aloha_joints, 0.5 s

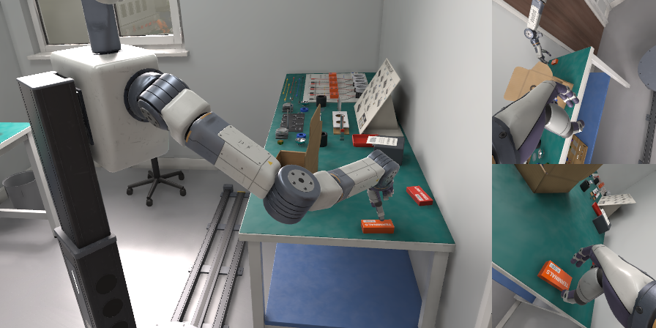R joints 27 56 -30 72 82 -48 -57, 590 -462 73, 17 -17 -97, 72 70 0, 59, tips 15 9 124, 24 84 125, 6 84 125, -10 40 66, -21 39 59. L joints 50 68 -71 126 81 -46 -45, 410 174 167, 25 0 -97, 1 100 0, 36, tips 15 -21 125, 24 -72 126, 6 -73 126, -10 -40 67, -22 -39 60. Torso joints 788. Base. Camera -370 -1022 764, 57 69 -44, 75 -66 -6
[0.874, 1.190, -1.231, 2.199, 1.422, -0.805, -0.786, 0.37, 0.015, -0.021, 0.125, 0.024, -0.072, 0.126, 0.006, -0.073, 0.126, -0.010, -0.040, 0.067, -0.022, -0.039, 0.060, 0.473, 0.971, -0.526, 1.261, 1.429, -0.841, -0.996, 0.62, 0.015, 0.009, 0.124, 0.024, 0.084, 0.125, 0.006, 0.084, 0.125, -0.010, 0.040, 0.066, -0.021, 0.039, 0.059, 0.788, 0.000, 0.000, 0.000]

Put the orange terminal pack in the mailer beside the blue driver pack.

[0.874, 1.190, -1.231, 2.199, 1.423, -0.805, -0.786, 0.38, 0.015, -0.021, 0.125, 0.024, -0.072, 0.125, 0.006, -0.073, 0.126, -0.010, -0.040, 0.067, -0.021, -0.040, 0.059, 0.466, 0.952, -0.528, 1.235, 1.429, -0.826, -1.020, 0.62, 0.015, 0.009, 0.124, 0.023, 0.084, 0.125, 0.006, 0.083, 0.125, -0.010, 0.040, 0.066, -0.021, 0.039, 0.059, 0.788, 0.000, 0.000, 0.000]
